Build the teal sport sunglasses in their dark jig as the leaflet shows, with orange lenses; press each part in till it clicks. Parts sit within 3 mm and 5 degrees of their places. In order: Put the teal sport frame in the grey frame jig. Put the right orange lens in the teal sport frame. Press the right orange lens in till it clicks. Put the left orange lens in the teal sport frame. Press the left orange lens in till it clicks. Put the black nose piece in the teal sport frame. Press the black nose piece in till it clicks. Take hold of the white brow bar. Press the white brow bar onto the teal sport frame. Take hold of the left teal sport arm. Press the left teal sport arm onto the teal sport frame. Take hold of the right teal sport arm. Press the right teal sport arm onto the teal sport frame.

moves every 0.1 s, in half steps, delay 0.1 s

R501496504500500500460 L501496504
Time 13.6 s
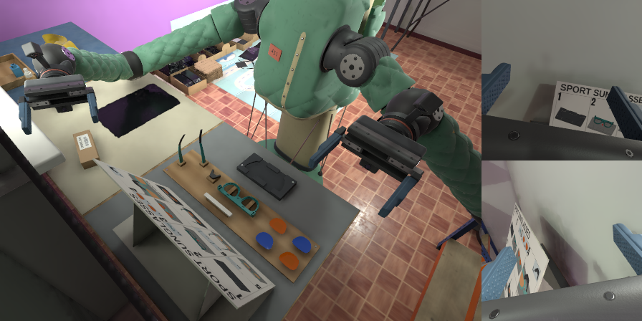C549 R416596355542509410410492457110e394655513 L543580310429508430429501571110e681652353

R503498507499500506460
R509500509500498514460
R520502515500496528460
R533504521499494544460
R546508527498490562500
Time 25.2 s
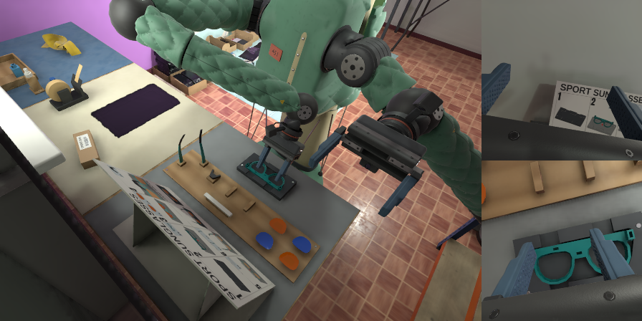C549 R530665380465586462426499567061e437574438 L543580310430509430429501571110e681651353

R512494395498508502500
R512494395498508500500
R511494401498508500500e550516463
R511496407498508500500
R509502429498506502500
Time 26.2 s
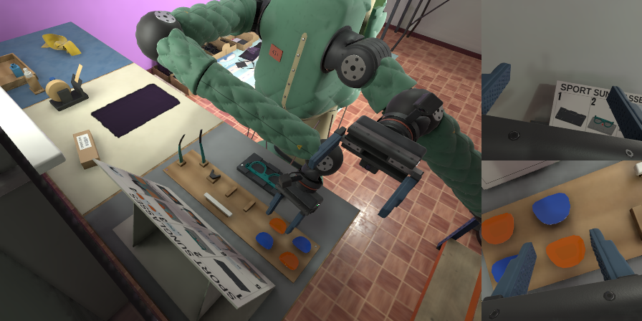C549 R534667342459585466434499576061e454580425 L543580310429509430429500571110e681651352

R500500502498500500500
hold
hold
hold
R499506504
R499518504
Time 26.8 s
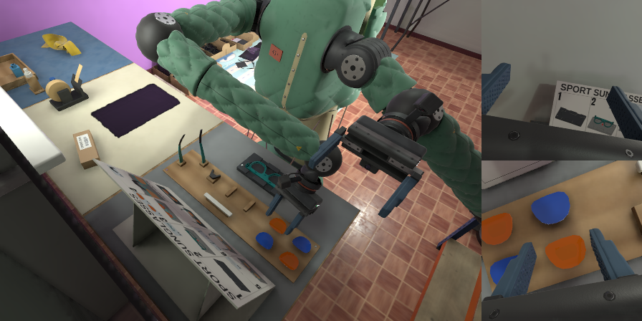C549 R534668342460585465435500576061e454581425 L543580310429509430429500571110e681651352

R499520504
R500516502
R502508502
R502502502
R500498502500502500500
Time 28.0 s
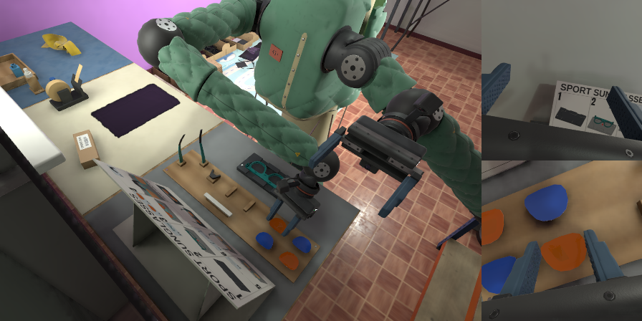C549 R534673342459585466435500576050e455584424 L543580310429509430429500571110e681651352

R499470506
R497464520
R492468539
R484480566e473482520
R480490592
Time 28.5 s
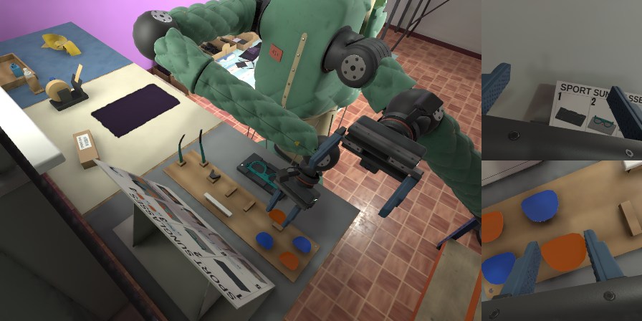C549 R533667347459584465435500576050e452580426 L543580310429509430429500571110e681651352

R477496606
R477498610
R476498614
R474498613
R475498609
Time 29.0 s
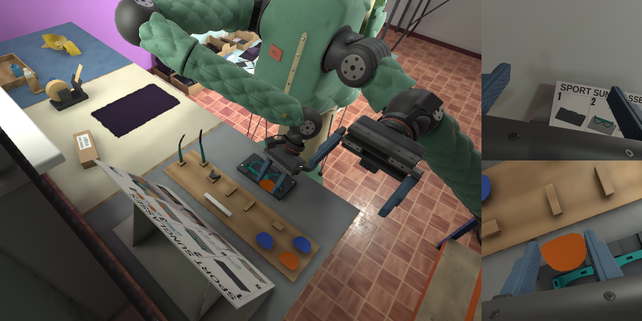C549 R527666374460584465435501576050e440576435 L543580310429509430429500571110e681651353

R478500602
R483508580
R489516557e486504510
R493518529
R498516512
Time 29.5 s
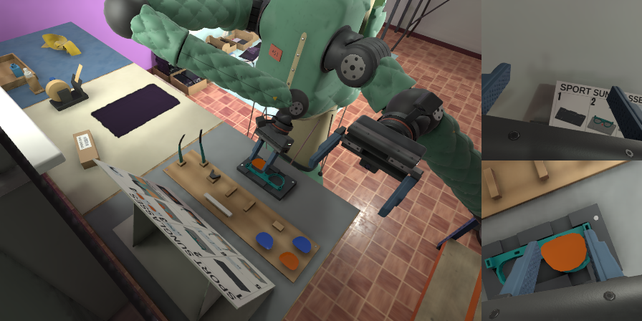C549 R522669395459584465435500576050e432575442 L543580310429509430429500571110e681651353

R500510502
R500506502
hold
hold
hold
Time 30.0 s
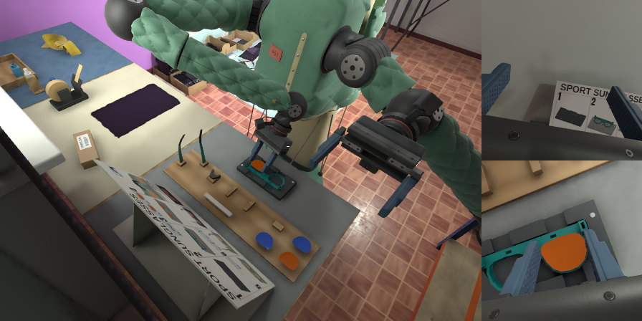C549 R522671395459585466435500576050e432576442 L543580310429509430429500571110e681651352

R502500502
R502504502500502500500
R500506502
R500506502
hold
R502500502500500500510
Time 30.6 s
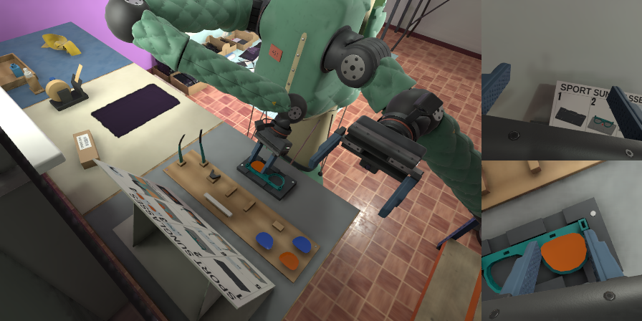C549 R522673395459585466436500577050e432577441 L543580310429509430429500571110e681651353

R502498502500500500505
hold
hold
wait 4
R501496504500500500469
R503496505500498500463
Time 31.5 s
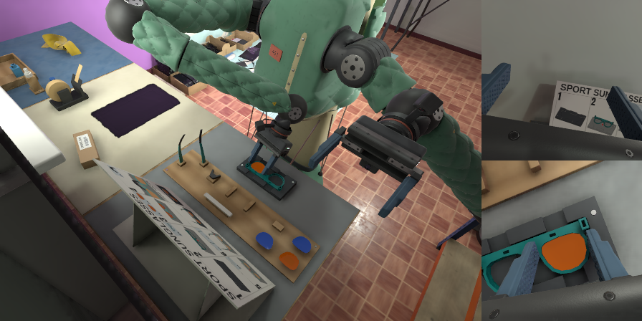C549 R522673395459585466436500577055e432577441 L543580310429509430429500571110e681651353

R501496504
hold
hold
hold
R502502502
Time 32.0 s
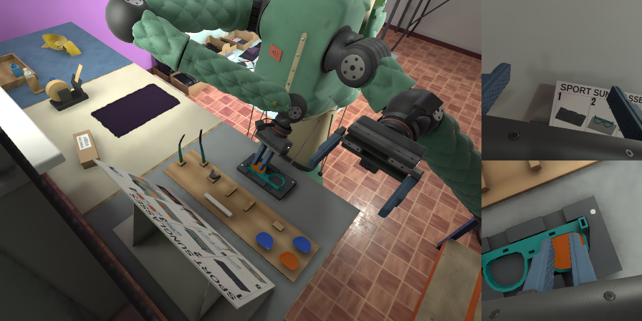C549 R522672395459585466435500576018e432577441 L543580310429509430429500571110e681651353

R502508502
R500512502
R500518502
R500522502
R500526502
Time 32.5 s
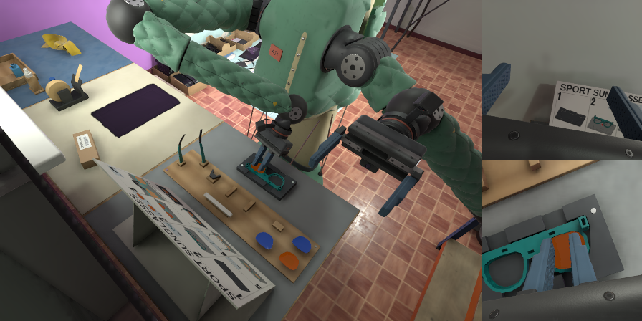C549 R522673395459584465436500576018e433578440 L543580310429508430429501571110e681651353

hold
hold
R499514504
R500500502
R500476500
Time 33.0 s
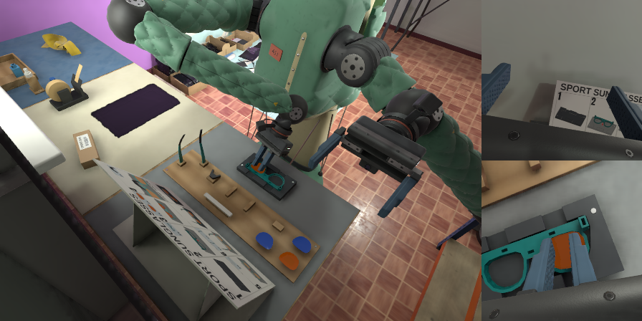C549 R522673395458584465436500576018e433577440 L543580310429509430429500571110e681652353

R503452492500500498540
R509450471500498500540
R513470445500494500540
R517486418500490500536
R519492402498490500500
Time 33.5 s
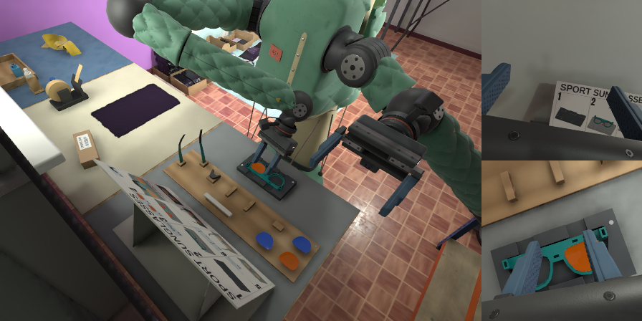C549 R525665384460585464433499574062e435574440 L543580310430509430429500571110e681651353

R523494394498490500500
R525494395498488500500
R522494396498488500500
R522494396498488500500e546512465
R523494394498488500500e550512463
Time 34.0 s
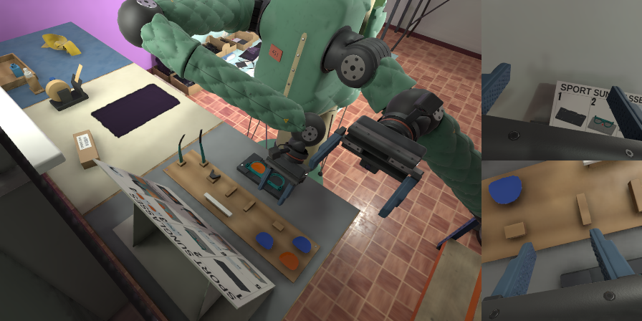C549 R530665359463584461427500568062e442576434 L543580310430509430429500571110e681651352

R525492393498488502500e548522463
R525494395498488500500e548530463
R522494396498490500500e552528464
R522494398496490499500e554528464
R522496408496490499500e554528466
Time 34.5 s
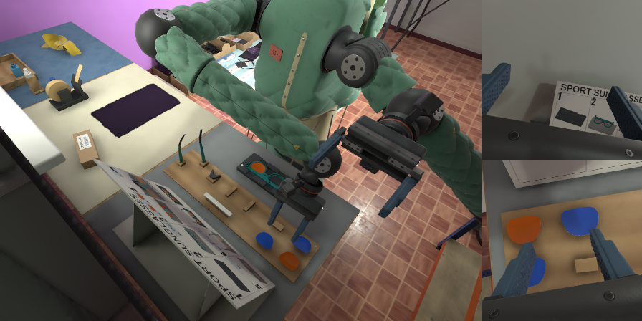C549 R536664331467584458421499561062e454579425 L543580310430509430429500571110e681651352

R517500430498490500500e543530472
R511508453498492500500e532530479
R506514477
R501512494
R500508502498498502500
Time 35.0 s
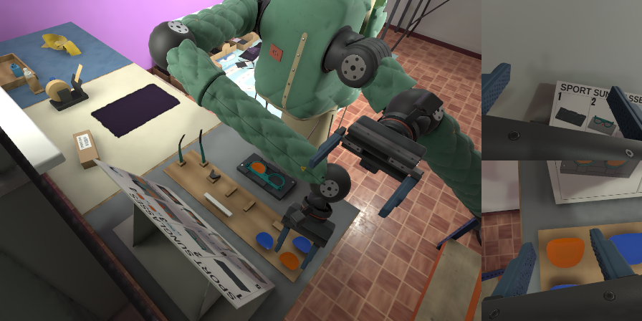C549 R539666317470584455417500556062e462584420 L543580310429509430429500571110e681651352

hold
hold
R500498502
hold
hold
R500508502
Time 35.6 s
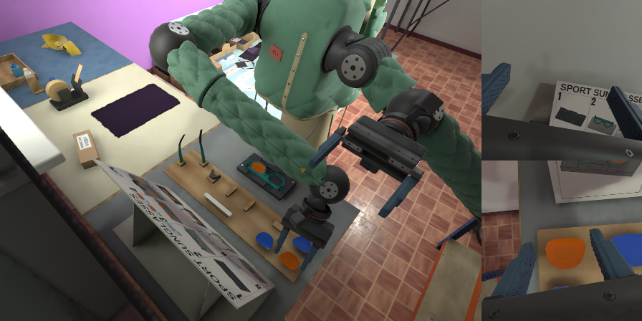C549 R539668317469583454417500555062e463584420 L543580310429509430429500571110e681651352

R502518502
R501520504
R501516504
R500508502
R500502502
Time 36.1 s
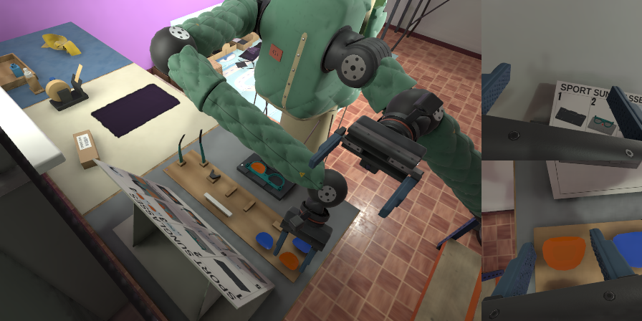C549 R539672317469583454417500555062e463587419 L543580310429509430429500571110e681651352

R500498502
R502498502500500500485
hold
hold
hold
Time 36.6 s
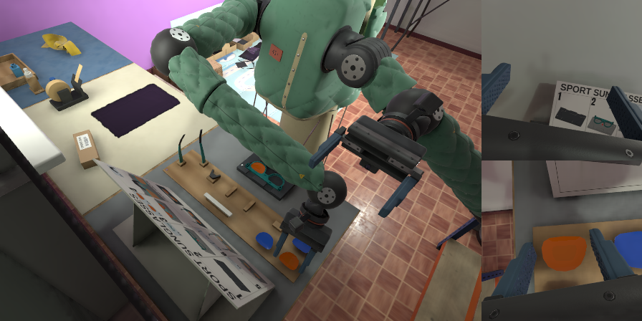C549 R539673317469583454417500555051e463587419 L543580310429509430429500571110e681651352

hold
hold
R499484504
R499470506
R499464520
R498468538
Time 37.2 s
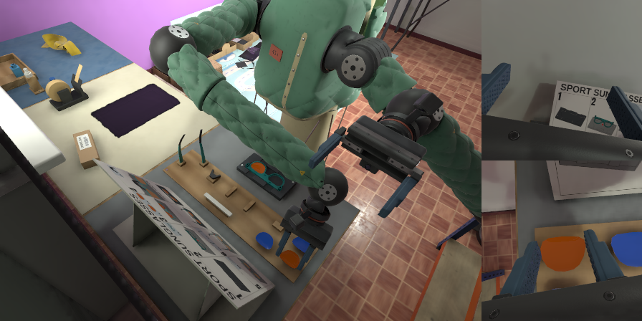C549 R539668318469583454417500555050e462585420 L543580310429509430429500571110e681651352

R495478568
R494490592e466480521
R495496609
R495498613
R494498614
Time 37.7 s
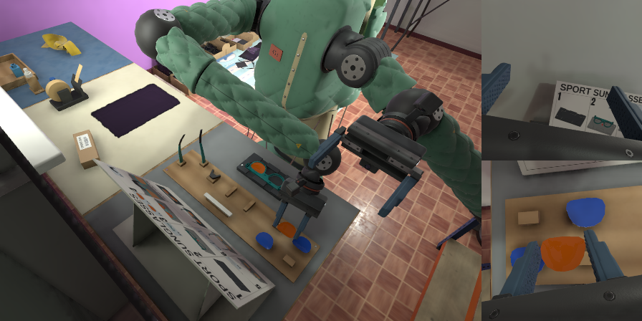C549 R538666338469583454417500555050e454579425 L543580310429509430429501571110e681651352

R494498616
R494498616
R494500614502502500500
R495500613
R496500605
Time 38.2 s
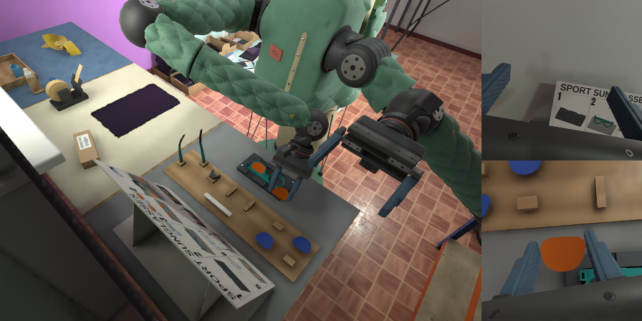C549 R537666367469583454417500555050e444575432 L543580310429509430429500571110e681651353

R497506583e486498510
R497514556e493504503
R498518528
R500518512
R501510504
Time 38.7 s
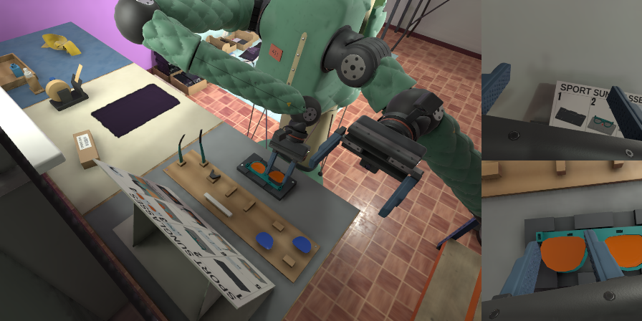C549 R536669382469583454417500556050e440575435 L543580310429509430429500571110e681651353

R502504502
R500500502
hold
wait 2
R500502502
R500506502
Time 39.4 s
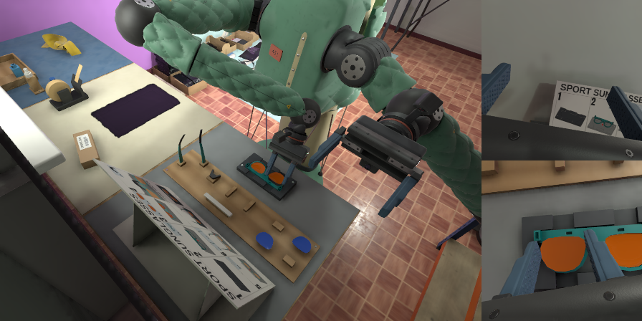C549 R536671382469584455417500556050e440576435 L543580310429509430429500571110e681651353

R500506502
R500504502
R499502504
R499500504500502500505
hold
